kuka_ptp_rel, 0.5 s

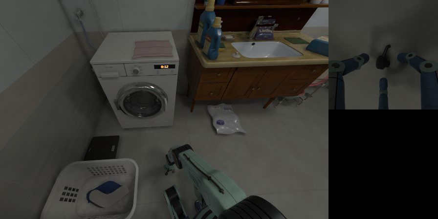R joints -1 110 43 -1 15 -11, 381 6 36, -3 0 -100, 98 21 -3, 62, tips 0 -39 147, 34 19 147, -33 20 147. Torso joints 16. Base. Camera 96 182 1258, 61 -24 -76, -37 -93 0

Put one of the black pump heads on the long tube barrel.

PTP_REL {A1 0.04, A2 4.36, A3 -7.06, A4 0.43, A5 1.73, A6 -0.30}
GRIP(61.9)
